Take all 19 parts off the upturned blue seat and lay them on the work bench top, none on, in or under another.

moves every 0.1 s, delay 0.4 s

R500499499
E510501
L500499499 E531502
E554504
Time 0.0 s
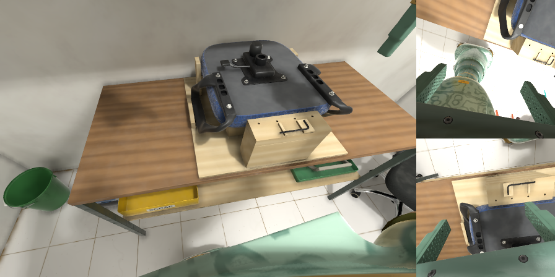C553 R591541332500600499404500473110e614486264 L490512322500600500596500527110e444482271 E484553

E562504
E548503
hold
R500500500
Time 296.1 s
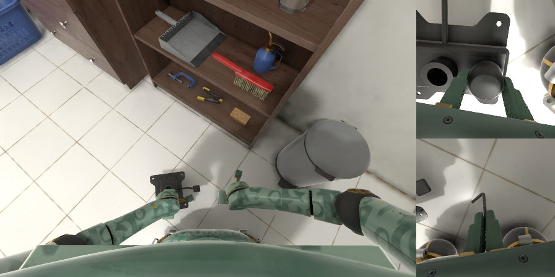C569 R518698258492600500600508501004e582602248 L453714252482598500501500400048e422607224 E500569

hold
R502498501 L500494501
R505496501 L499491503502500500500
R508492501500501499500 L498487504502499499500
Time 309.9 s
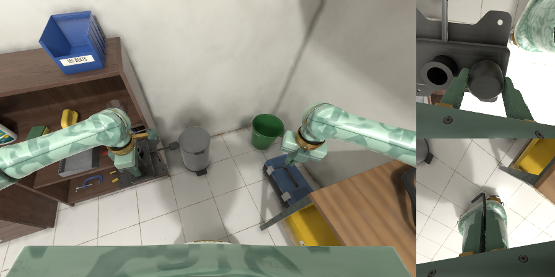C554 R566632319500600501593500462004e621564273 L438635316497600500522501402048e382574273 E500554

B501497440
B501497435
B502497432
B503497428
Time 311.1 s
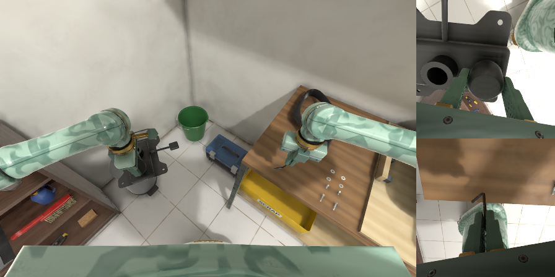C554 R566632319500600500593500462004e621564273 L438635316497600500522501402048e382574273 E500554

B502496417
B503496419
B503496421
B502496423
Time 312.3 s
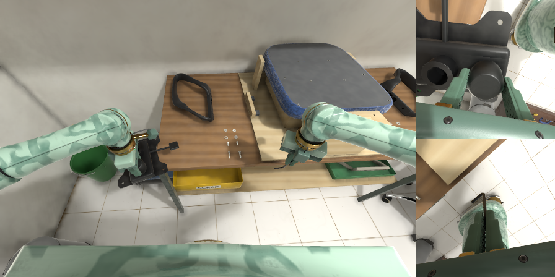C554 R565632319500600501593500462004e620564273 L438635316497600500522501402048e381574273 E500554

B502498462
B501498469
B500499474
B500499480
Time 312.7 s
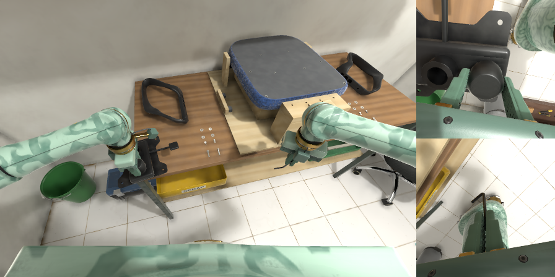C554 R566632319500600501593500462004e620564273 L438635316496600499522500402048e382574274 E500554

B501499487
B501500493
hold
hold
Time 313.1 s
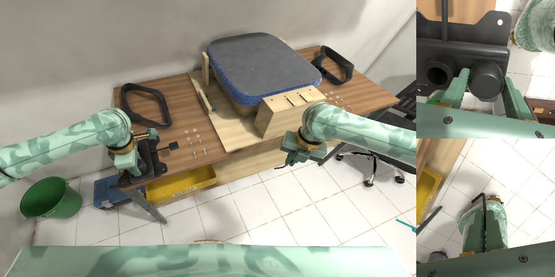C554 R565632319500600500593500462004e620564272 L438635316497600499522500402048e381574273 E500554

hold
hold
hold
hold
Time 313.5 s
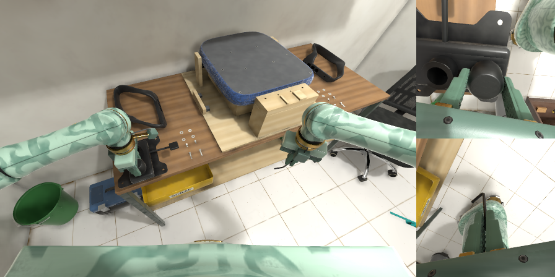C554 R566632319500600500593500462004e620564272 L438635316497600499522500402048e382574273 E500554

hold
R500495501501502498500
R500490504503505496500 L500496500
R500484507505509493500 L499497501
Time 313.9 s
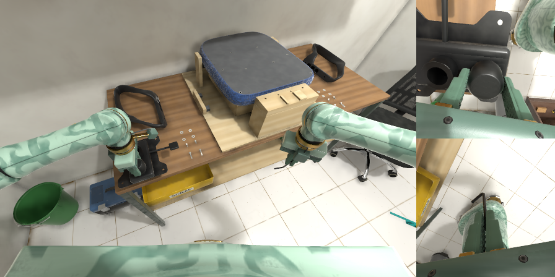C554 R566632319500600500593500462004e621564273 L438635316497600499522500402048e382574273 E500554

R500478509507513490500 L499497502
R500474512509515488500 L499497502
R500473513510515488500 L499497503
R500472513511515488500 L498498503502499501500
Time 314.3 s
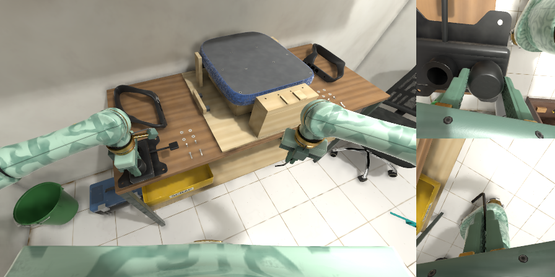C554 R565629321505600503590497457004e620563274 L438635316497600499522500402048e382574273 E500554

R500471512512515488500 L497499504
R500471512513515489500 L497500505
R500472513513515490500 L497499505503500501500
R500474513514514490500 L497499505
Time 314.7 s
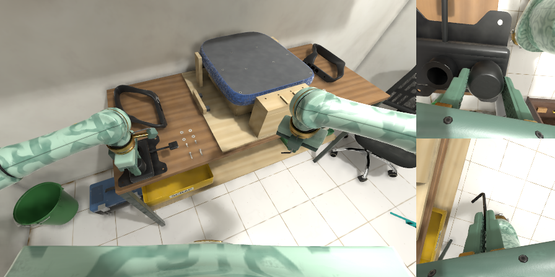C554 R566618326524596514577490437004e616560281 L437636317497600499522500402048e382574273 E500554

R500476514515513490500 L497499505
R501483516515512491500 L497500505502499501500
R502490518516512492500 L498500504
R502495520517511492500e478486516 L499500503
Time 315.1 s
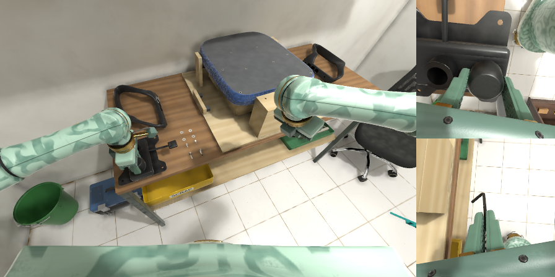C554 R565605332543587525559493420004e610552290 L436638320496600500523501403048e382575274 E500554

R502497520517510492500e477487515 L499500503503500501500
R502497520518509492500e478490513 L498501503
R502498520518508493500e475490513 L499501502502500501500
R502498520518507493500e474494512 L500501502
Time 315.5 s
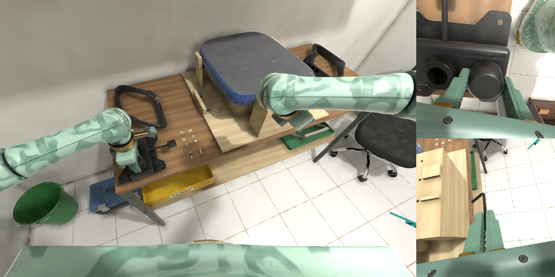C554 R566599340560573534543507410004e602544298 L435640322496600500523501403048e383575274 E500554

R502497521519506493500 L500501502
R502498520519505494500 L499501501
R502499519518504495500 L499501500
R502503518513503496500 L500500500
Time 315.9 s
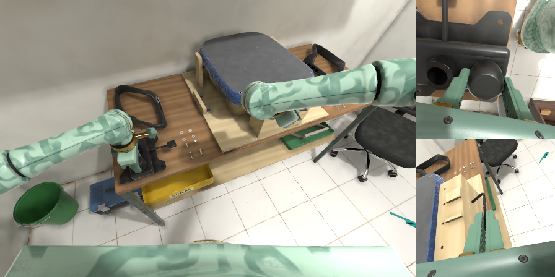C554 R567599350573554542532527409004e591539305 L434643323495600500523501403048e384577274 E500554

R502506518508502497500 L500500500
R503510518504500498500 L500500501
R503512518 L500499501
R504512517e497518498 L501498500
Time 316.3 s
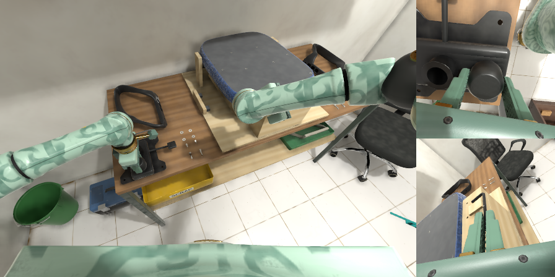C554 R567599360580535549529549417004e582541308 L434645323495600500523502403048e385578274 E500554

R503511515 L501497500
R502509511 L500496500
R501505507 L500496500
R501503502 L500496500
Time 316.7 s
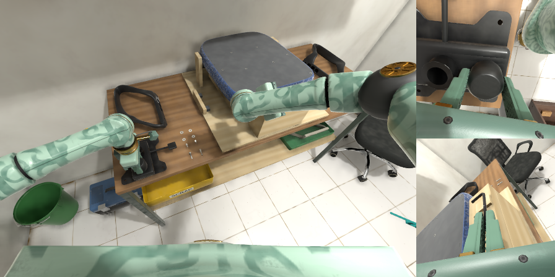C554 R568603368582530549529552420004e577548309 L433647324495600500523501403048e385579273 E500554

hold
hold
hold
hold
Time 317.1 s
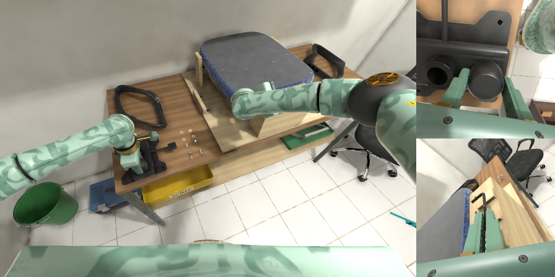C554 R569607373581530550529552420004e574552308 L434648324495600500523502403048e386579273 E500554

hold
hold
L500494499
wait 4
L500497500
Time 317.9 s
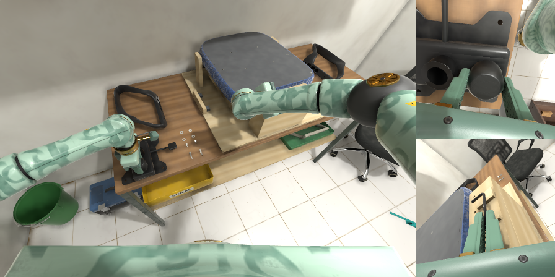C554 R569607373581531550529552420004e574552308 L434648324495600500523501403048e386579273 E500554

hold
L501498500
L501498500
L500498499
L500498500
L500498500
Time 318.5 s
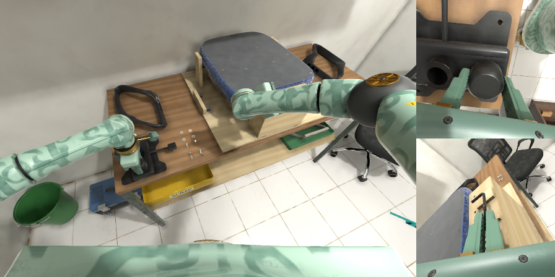C554 R569607373581531550529552420004e574552308 L433648324495600500523501403048e386579273 E500554

L500498500
L500498499
L500499499
L500500499
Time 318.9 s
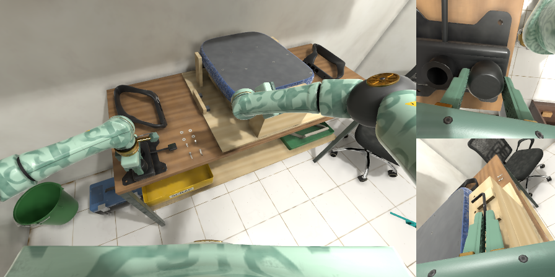C554 R569607373581531550529552420004e574552308 L433649324495600500523501403048e386580273 E500554

L500495499
hold
hold
hold
hold
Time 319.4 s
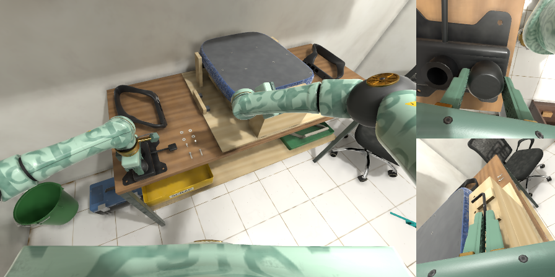C554 R569607373581531550529552420004e574552309 L433650324495600500523501403048e386580274 E500554

hold
L500497500
L500498500
hold
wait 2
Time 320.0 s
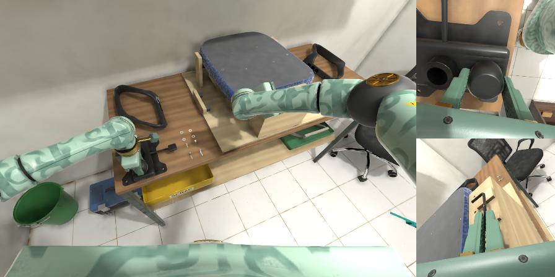C554 R569607373581531550529552420004e574552308 L433650324495600500523501403048e386580273 E500554

L500496499
hold
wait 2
L500495499
hold
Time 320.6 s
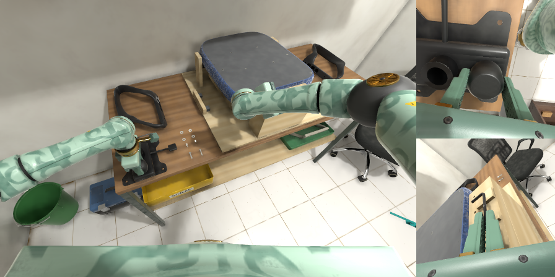C554 R569607373581531550529552420004e574552308 L433650323495600500523501403047e386580273 E500554

hold
hold
L501499500500500500510
hold
hold
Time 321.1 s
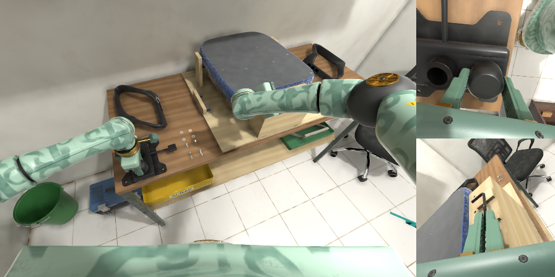C554 R569607373581531550529552420004e574552308 L433650323495600500523501403047e386580273 E500554

hold
hold
hold
L500499499
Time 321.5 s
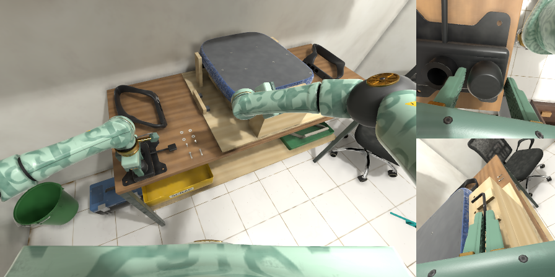C554 R569607373581531550529552420004e574552309 L433649324495600500523501403057e386580274 E500554

L500497501
L500493502
L500485500
L500478498
L498474494500499500500
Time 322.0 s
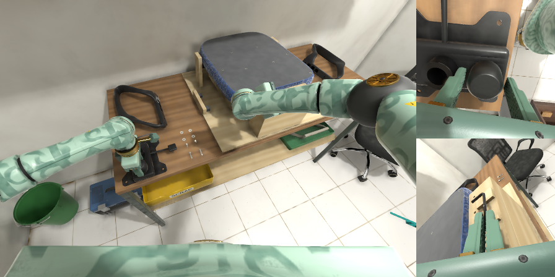C554 R569607373581531550529552420004e574552309 L433650323495600500523501403057e386580273 E500554

L496472487500498500500
L494471479500497499500
L492470472500496498500
L491470469500495498500
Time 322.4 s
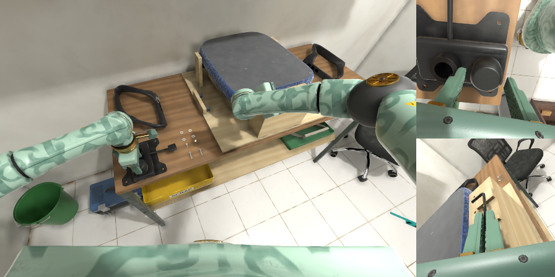C554 R569607373581531550529552420004e574552309 L433644324495600500523502403057e384577274 E500554

L490471468499495498500
L491472469499495498500
L492474472499496498500
L494481479499497499500
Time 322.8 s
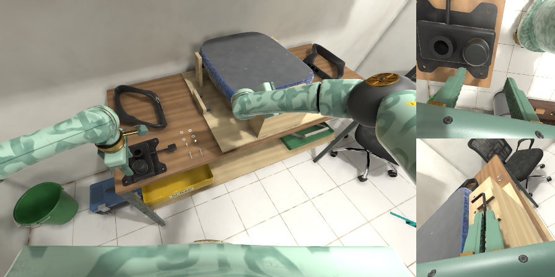C554 R569607373581531550529552420004e574552309 L431631315497600501528502404057e376569270 E500554

L496489486
L498495493
L500498498
hold
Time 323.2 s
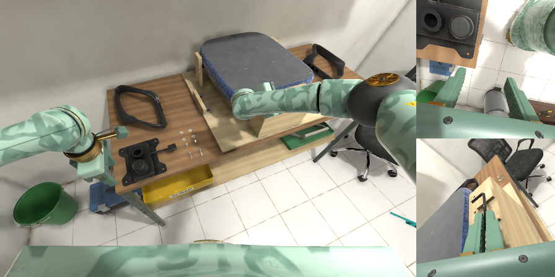C554 R569607373581531550529552420004e574552309 L427618302500600501535501406057e368559261 E500554

hold
hold
hold
hold
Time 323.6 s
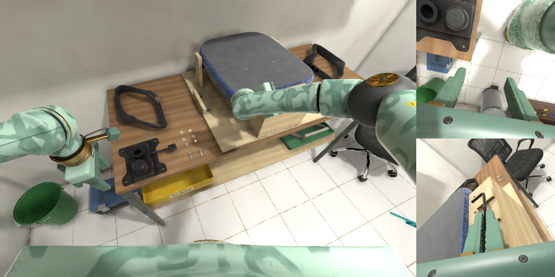C554 R569607373581531550529552420004e574552309 L426615299500600500536500407057e366556258 E500554

hold
L500500499
R501501500
R501502501
R502503502 L500500500
R502503502
R502504502500501500500
R502504501
R501503501
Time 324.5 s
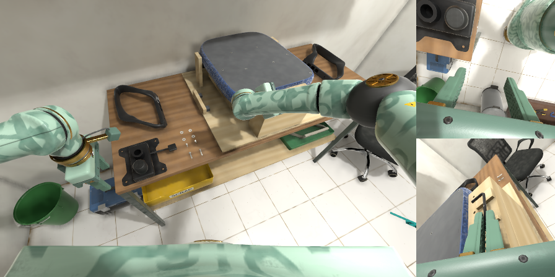C554 R569607374581531550529552420004e574553309 L426616299500600500536500407057e366556258 E500554

R501503500
R501502500
R501502500
hold
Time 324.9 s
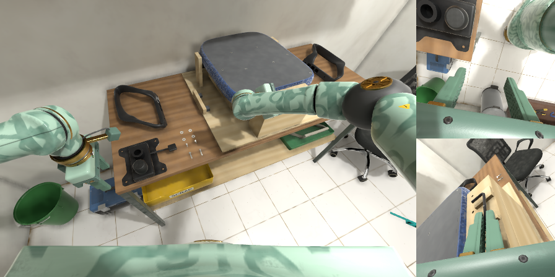C554 R570609375582531549529552420004e573554309 L426616299500600500536500407057e366556258 E500554

R500501499
hold
hold
hold
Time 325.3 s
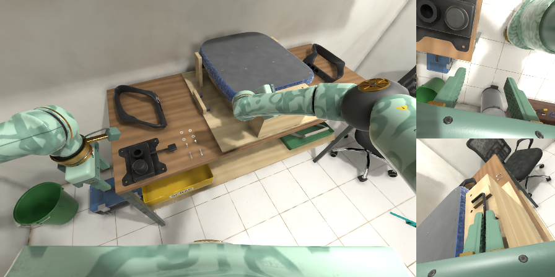C554 R570611375582531549529552420004e573555308 L426616299500600500536500407057e366556258 E500554

hold
R500500500500500500513
hold
R500501499
hold
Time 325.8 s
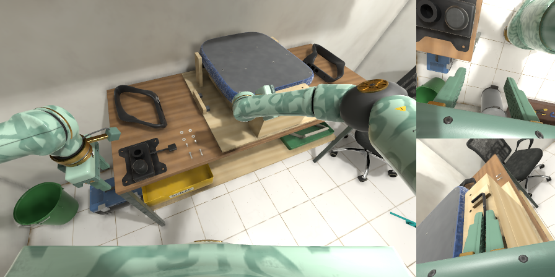C554 R570611375582530549529552420004e572555308 L426616299500600500536500407057e366556258 E500554

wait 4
R500500498
R499499497
R498497496
R496493494500500501503
R494490491500500501503
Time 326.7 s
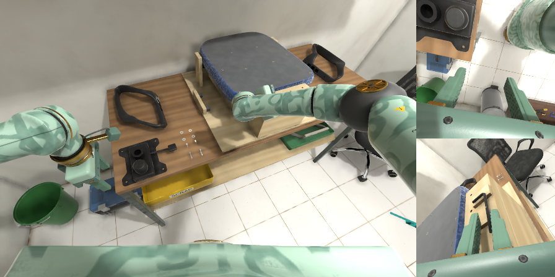C554 R570611375582530549529552420016e572555308 L426616299500600500536500407057e366556258 E500554

R492488488499500500505
R490486482497500501500
R491486477494500504507
R495487471489499507500
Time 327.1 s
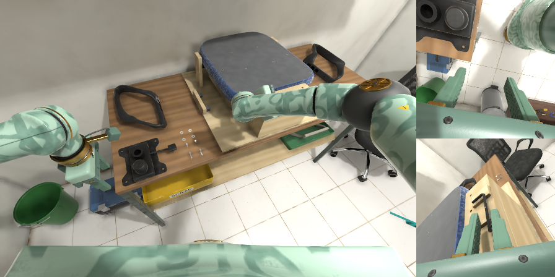C554 R569609373581531549529552420018e573554308 L426616299500600500536500407057e366556258 E500554

R498489466484498509507
R499490463482496511500
R500490461482495512506
R500491462482495512500
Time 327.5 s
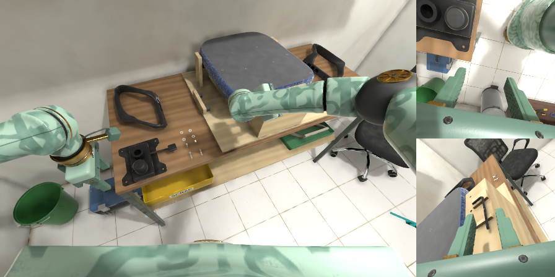C554 R565604366580536548528549417030e578550308 L426616299500600500536500407057e366556258 E500554

R501494463482494512504
R503499466482493513500
R505504469483493513500
R507509471484492513500
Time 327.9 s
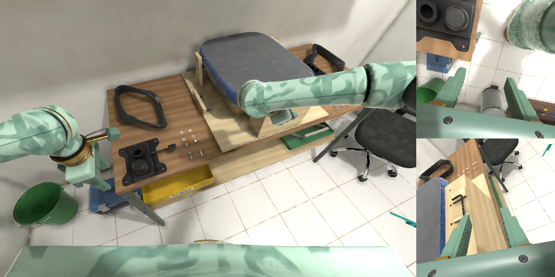C554 R565599350570558542528531409043e591541305 L426616299500600500536500407057e366556258 E500554

R508511472484490514505
R509511472485489514500
R508510473486489514500
R508510473487489515500
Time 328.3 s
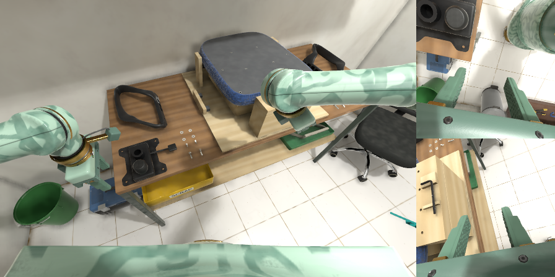C554 R566598335553579530534513407047e605539297 L426616299500600500536500407057e366556258 E500554

R507510473488489515504
R507509474489488515500
R507508476490488514500
R505505482493491511500
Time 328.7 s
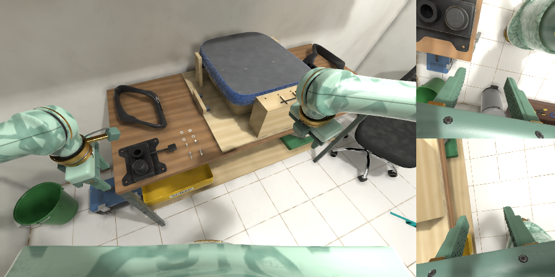C554 R569603323531594517548500412052e618544284 L426616299500600500536500407057e366556258 E500554

R503503489496495507500
R501502494498498504500
R500500498499499501500
hold
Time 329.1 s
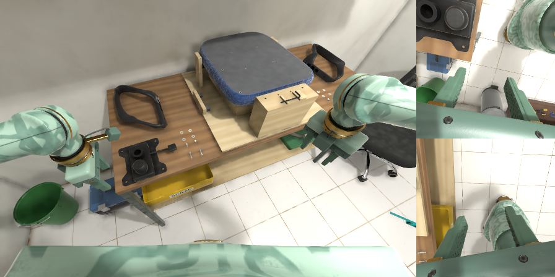C554 R572607312507600504563498422056e628546268 L426616299500600500536500407057e366556258 E500554

hold
R500500500
hold
hold
